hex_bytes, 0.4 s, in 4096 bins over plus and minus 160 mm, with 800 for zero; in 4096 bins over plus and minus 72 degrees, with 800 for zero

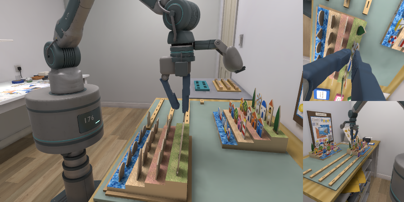R 86 182 524, 3 100 -1, 98 -3 -20, 8. Base. Camera 335, -1 29 96, 100 3 0

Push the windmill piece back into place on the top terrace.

800807800804802800D82800800800
